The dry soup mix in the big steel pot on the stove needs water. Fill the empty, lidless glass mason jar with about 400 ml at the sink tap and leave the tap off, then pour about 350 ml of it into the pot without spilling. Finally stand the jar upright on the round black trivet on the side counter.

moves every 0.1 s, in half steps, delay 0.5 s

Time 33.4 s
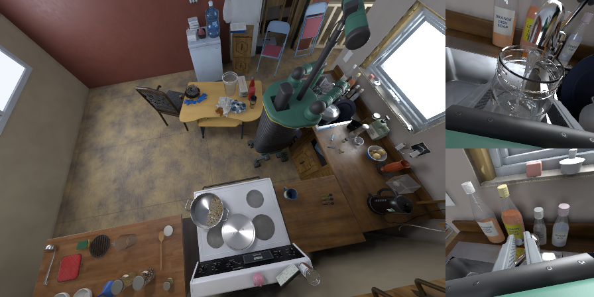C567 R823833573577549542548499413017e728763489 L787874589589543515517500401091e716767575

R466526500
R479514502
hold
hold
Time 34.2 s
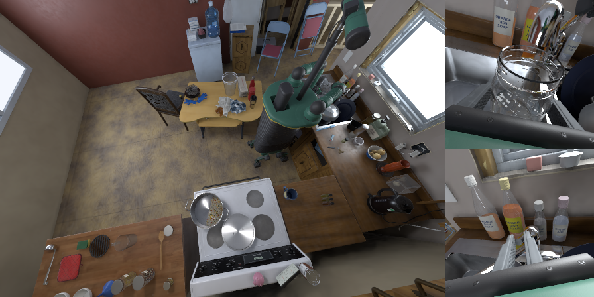C567 R818838572579545542548498412018e729763488 L787874589589543515517500401091e716767575

R496494495
L493492495
L488492496
L473492501
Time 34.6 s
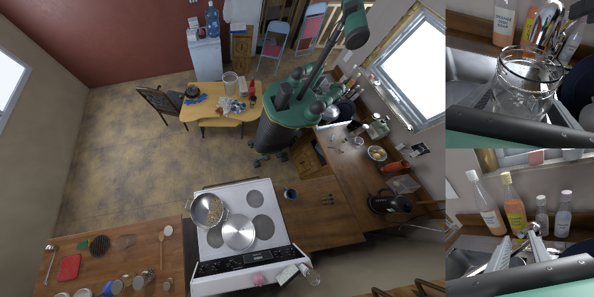C567 R816841573577546544550500413040e729764488 L787874590589543515517500401091e716767575

R493492493 L458492505
R485486487 L440492509
R474476482 L429490511
R457460470499500502500 L423490510
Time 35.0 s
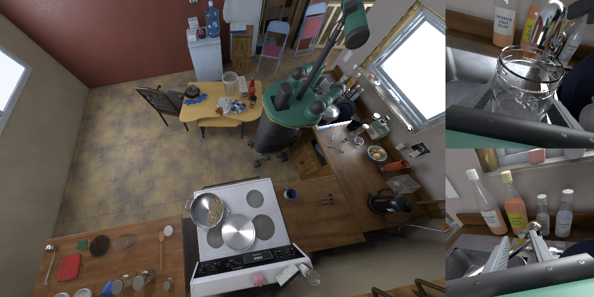C567 R816841573576547544550500414040e729764488 L786874590589543515517500401091e716767576

R442444457 L424488511
R441434442498500506500 L434478508
R447430432496500509500 L445460506
R456428423493502514500 L464434502
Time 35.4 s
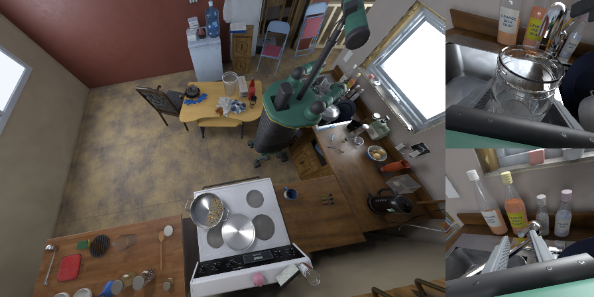C567 R814840572576547544550500414040e730762487 L777874591589543515517500401091e714766578

R462428418491502516500 L481410499
R466426416490502518500 L496394495
R466426413490502518500 L504388491
R464426414490500518500 L514388483502498497500
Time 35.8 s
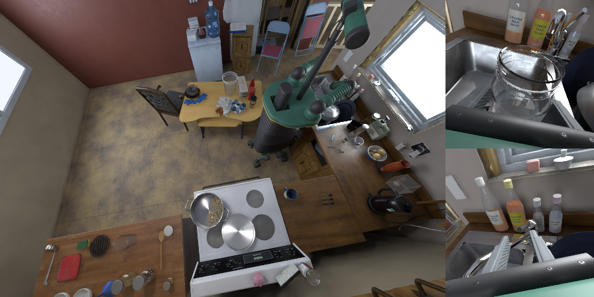C567 R802827562574550544551500414040e735737477 L762870594589543515517500401091e711763584

R463426416492500519500 L524392475
R463426416492502519500 L534396465
R464428414490502518500 L539400459499500497500
R465430420491500516500 L539406459499498497500
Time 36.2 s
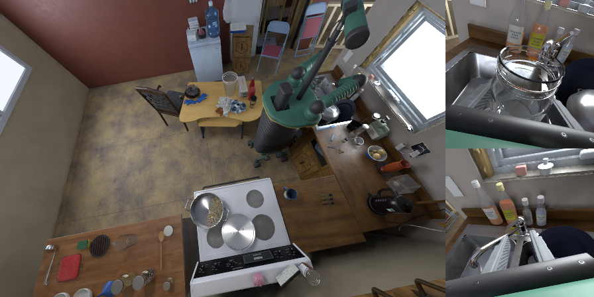C567 R796814548569560540550501413040e733720468 L759854594589543515517500401091e711750584

R469432425493500514500e429442465 L536412462
R468432427494502515500e448458442 L531420466
R466432423493502517500e458468427 L527428468
R464430422492500519500 L519446476501498498500
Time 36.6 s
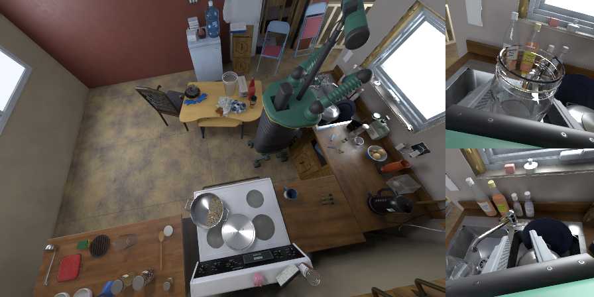C567 R788798528560572535549501413040e717695455 L766831588589543517518500402091e710723575

R463428421490498518500 L510466485
R465432427491498516500 L501484491
R470440438495500514500 L497490498
R478456458498500510500
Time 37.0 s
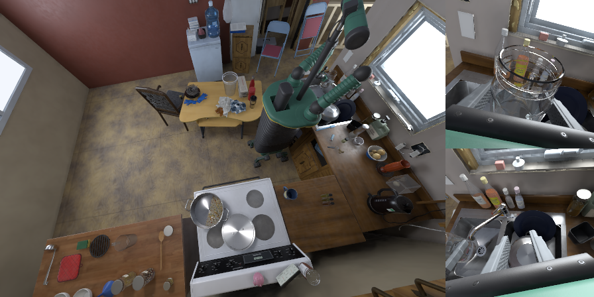C567 R783786515554578531548502412040e705686448 L773817582589543518519500402091e707711568

R487472476498500506500
R492484490
R496492495499500502500
hold
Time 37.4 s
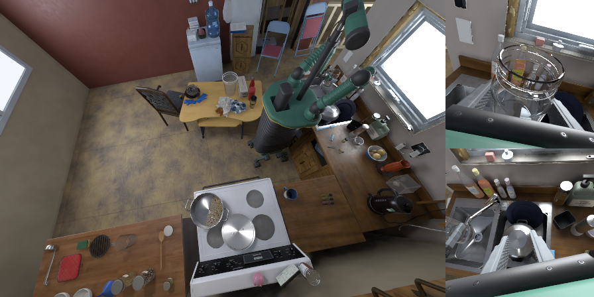C567 R776771498544586526548502412040e691679433 L775812579589542518520500402091e704706564

hold
hold
hold
hold
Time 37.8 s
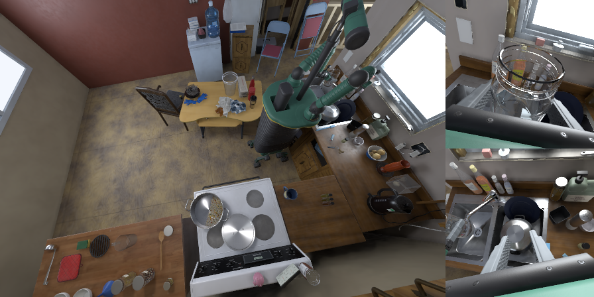C567 R774768495541588525548503412040e689679432 L775812580589542518520500402091e704706564

R493496495
hold
R495496494
hold
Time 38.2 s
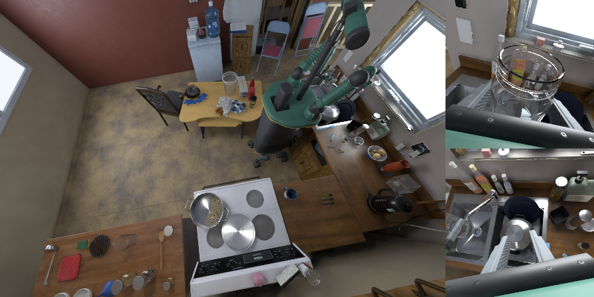C567 R774768495541588525548503412040e689679432 L775812580589542518520500402091e704706564

hold
hold
B497498497
B488493489
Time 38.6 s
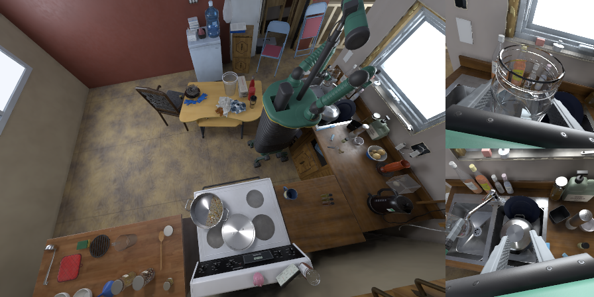C567 R774768495541588525548503412040e689679432 L775812580589542518520500402091e704706564

L495490494 B476486479
B465480469
B457475461
B451472456
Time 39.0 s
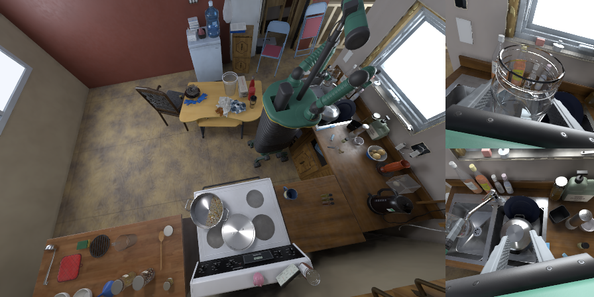C567 R774768495541588525548503412040e689679432 L775812580589542518520500402091e704706564

B448471454
R492494494 B447471453
B450473455
B456476461
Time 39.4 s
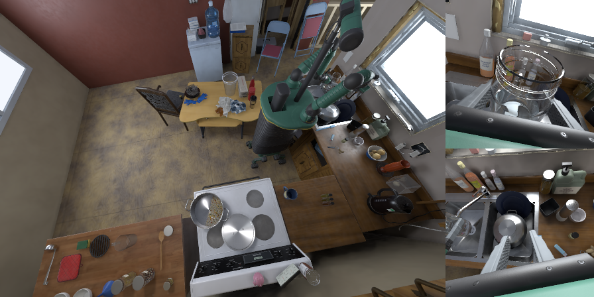C567 R763769474543588520539502408040e670679418 L771813558590542510511500401091e698705547

B465481468
B475486477
B487492488
B494496494
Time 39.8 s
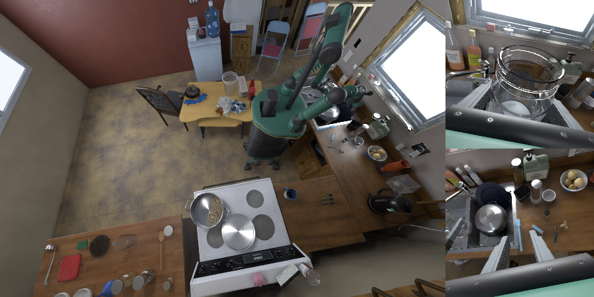C567 R738768438546588515526503404040e641679398 L759811520591542498497501400091e686706523

B490493489
B479485479
B468478468
B459472460
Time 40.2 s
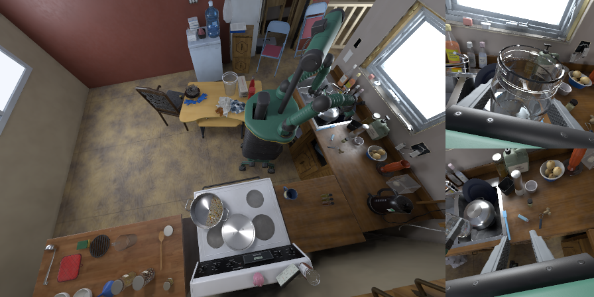C567 R723768423547587512519503402040e626679391 L750811504591542491490501401091e680706512

B453468454
B450467450
B449468450
B452470453
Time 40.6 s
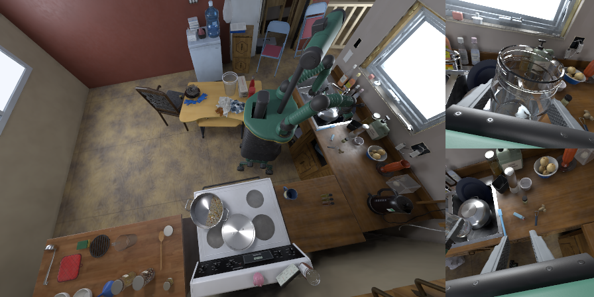C567 R717769416546589508513502401040e611679385 L748814494589543485484499401091e673706502

B458474458
B467480466
B477486477
B488492488
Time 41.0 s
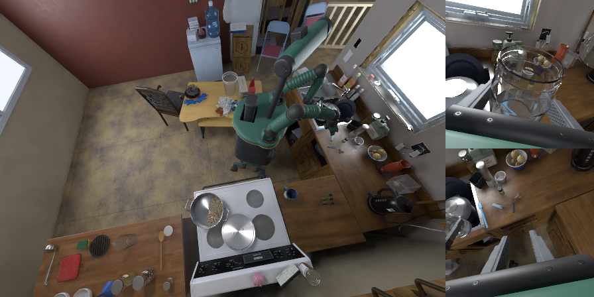C567 R686768386548588503500503400040e586679375 L727811460587542474471501404091e660705484

B494495493
B491490489
B482480478
B473470468
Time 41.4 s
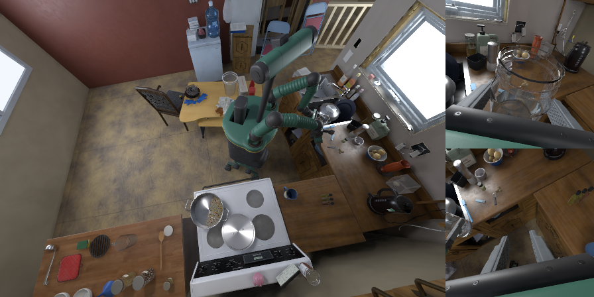C567 R657768367548587497488503401040e553679367 L707811436583542464460501409091e642706465

B465463459
B460459453
B457457450
B457457451
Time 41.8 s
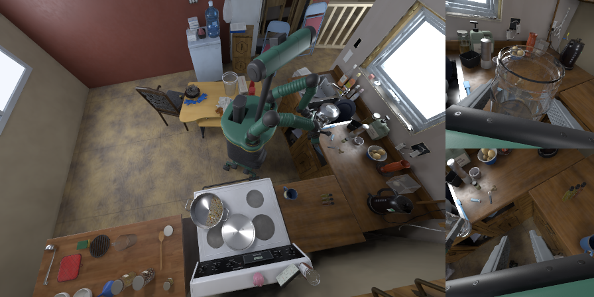C567 R653769364546588494484502401040e543679365 L706814430581543460456499410091e637706459

B459461453
B464466458
B471473466
B480480476
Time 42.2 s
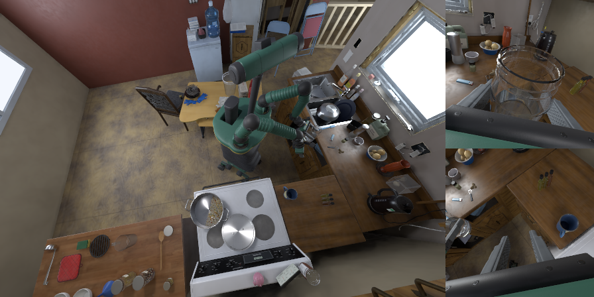C567 R614768339546588488470503405040e510679358 L676811397575542449444501417091e615705437

B489489487
B495494493
B495489490
B489477480
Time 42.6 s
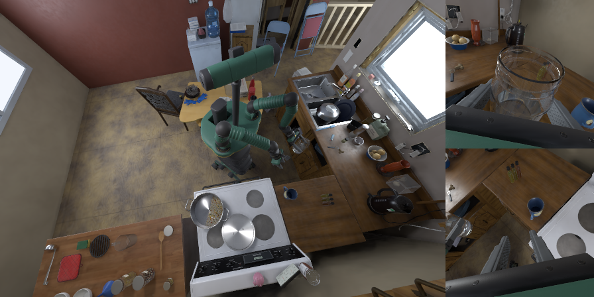C567 R579768324545588483458503409040e480679356 L648811374568542440434501425091e595706422

B482465470
B477456462
B473450455
B470447452
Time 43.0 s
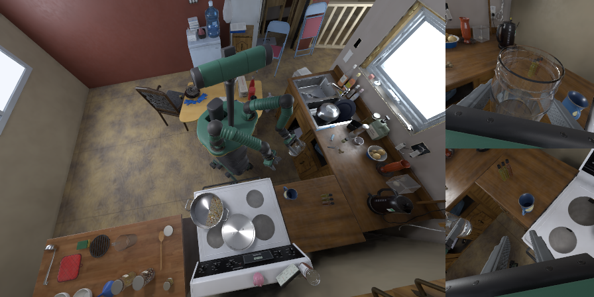C567 R573768322543588480455502411040e472679356 L643812369566542437431500428091e589706418

B470447451
B472450454
B475457459
B479465465
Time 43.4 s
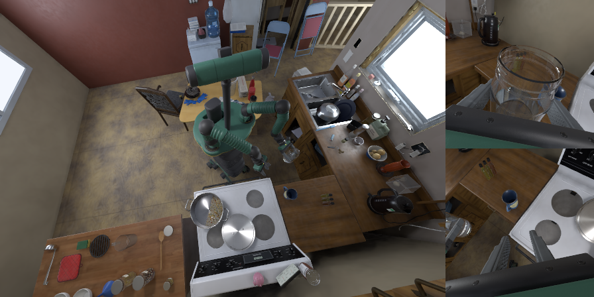C567 R549769310541588476447502415040e453679353 L623813351559542431424500435091e574705406

B484474474
B491484485
B497492493
B499489491
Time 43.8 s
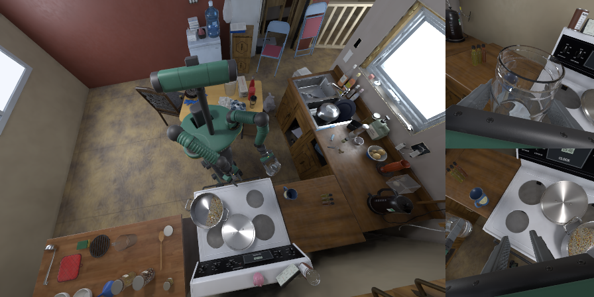C567 R496768293538588471434504425040e411679353 L577811321548542423415501447091e540706384

B497478482
B494464472
B491452463
B490444456
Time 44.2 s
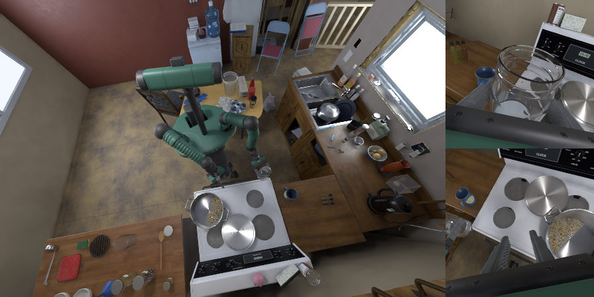C567 R481768292536588468430503428040e399679355 L563811315544542420412501452091e529706379

B489440452
B488440451
B488443452
B489450456
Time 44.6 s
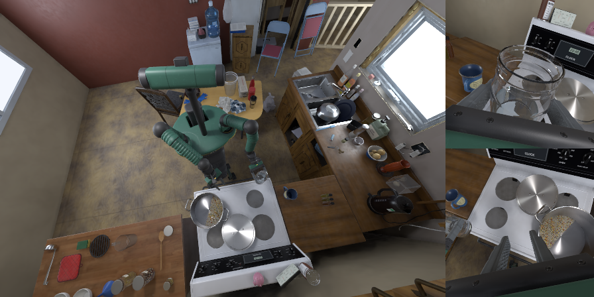C567 R470768287532588466426501433040e387679354 L553814305538542418409499458091e519706371

B491458464
B494468473
B496480483
B498492493
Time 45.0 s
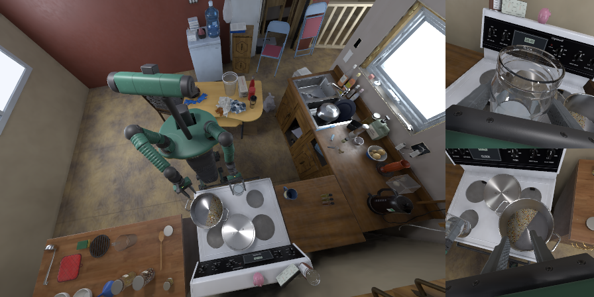C567 R411769273528588461416504447040e345679355 L496812277525542413404501473091e477705348

hold
hold
hold
hold
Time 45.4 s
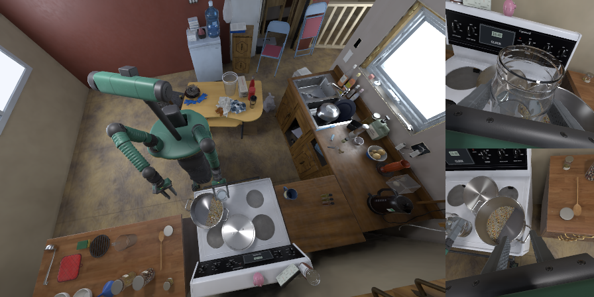C567 R386768273525588459411503454040e328679359 L471811270517542411402501481091e459706341

hold
hold
hold
hold
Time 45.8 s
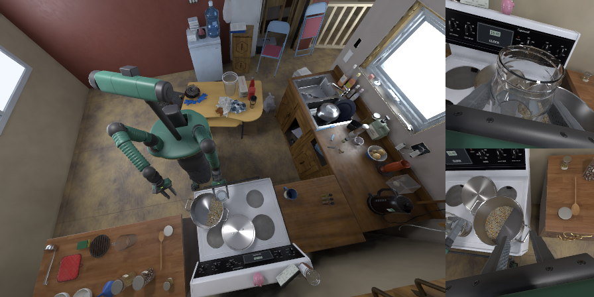C567 R389768273524588459411502454040e327679359 L474812269517542411402500482091e459706341

hold
L499494504
L496494502499500497500
L492492497500500493500
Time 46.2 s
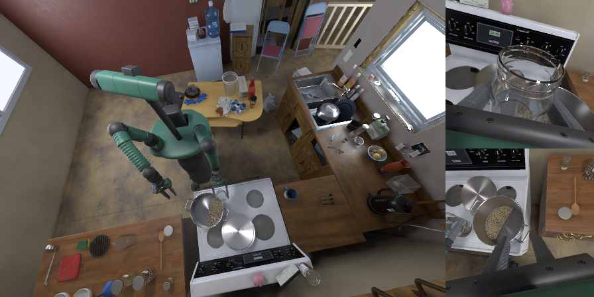C567 R387768273524588459411503454040e327679359 L472812269517542411402500482091e458706341

L488490489503500482500
L484490481507502473500
L478492475507502466500
L473494469506502463500
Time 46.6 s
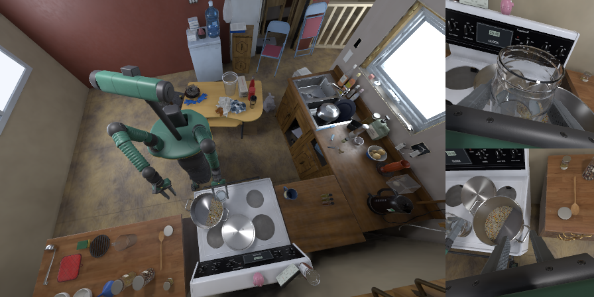C567 R388768272524588459411503454040e327679359 L472812269517542411402501482091e457706341

L468498466506500463500
L467500463507500461500
L466502464507502461500
L467504467507502461500
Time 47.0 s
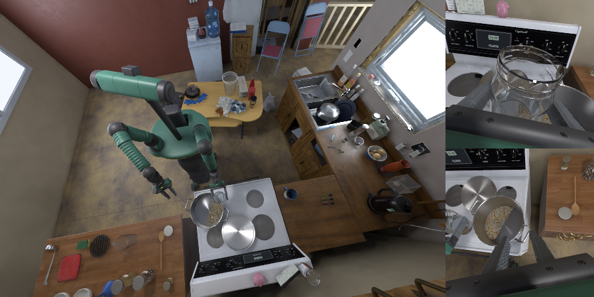C567 R388768273524588459411502454040e327679359 L470812265524541412403519483091e450706337

L472506473506500460500
L478508480506500460500
L486508485506500460500
L495506494506500460500
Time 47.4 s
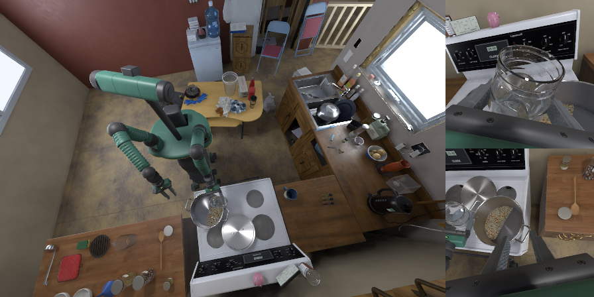C567 R388768272524588459411503454040e327679359 L465813257534538414411543485091e440709333

L500508500507500461500
L504508505507500461500
L504508505506500463500
L501510506507500466500
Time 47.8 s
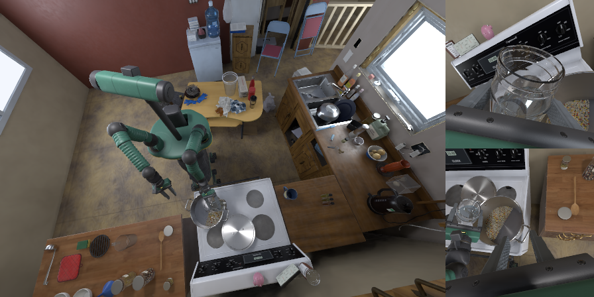C567 R387768272524588459411503454040e327679359 L460816251544530416429570488091e425719326

L499508504505502472500
L498504506502502480500
L499500504501500484500
L498500503503500485500
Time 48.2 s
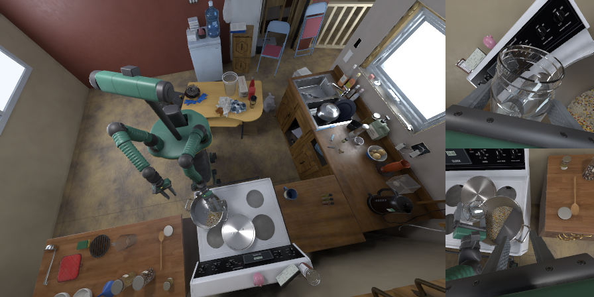C567 R387768272524588459411503454040e327679359 L460819250552521417451587492091e417728324

L497502505503500485500
L497500505502500487500
L499496504502500487500
L498490503501500484500
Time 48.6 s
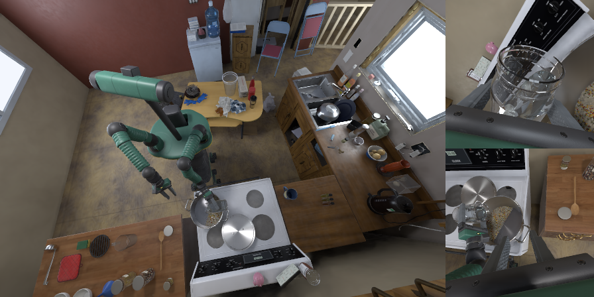C567 R387768272524588459411503454040e327679359 L460822250554515417466594494091e413735322

L496490502501500484500e502514497
L495490504503500485500e508512496
L498488503502500487500
R498496506 L498488503502500487500
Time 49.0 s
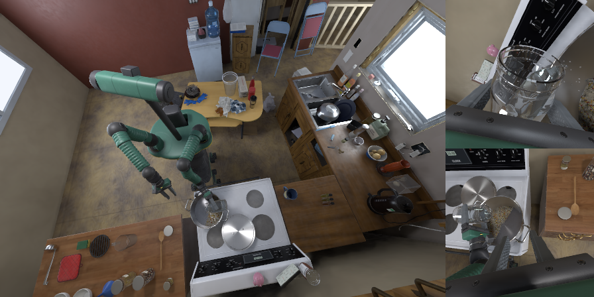C567 R387768272524588459411503454040e327679359 L460823250555511418474597496091e411739322

L497490505503500485500e498512499
L495490504503500485500e505514496
L495490504500500486500e508512496
L496490502502500487500e508512496
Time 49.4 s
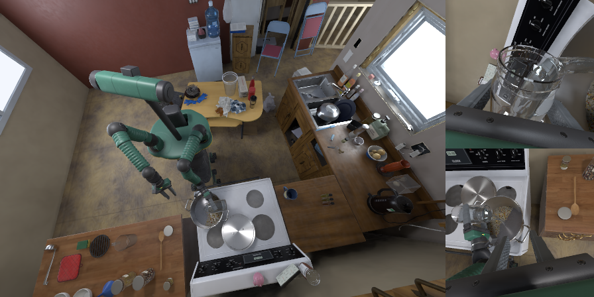C567 R387768272524588459411503454040e327679359 L459822250556507418485599498091e411741322

L496488502502500487500
L496486502502500487500
L495484504503500485500e500504500
L495484504502500487500e506502499
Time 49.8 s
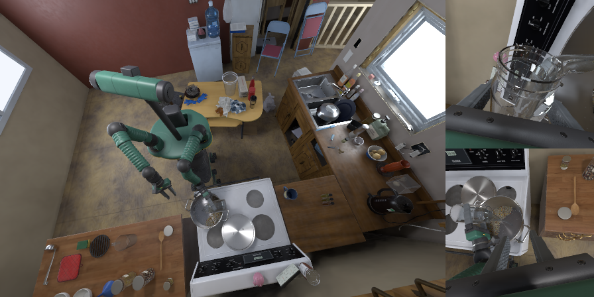C567 R387768272524588459411503454040e327679359 L459822250557503418494600499091e411743321

L496486502501500488500
L498488503
L499492504501500496500
L499492504
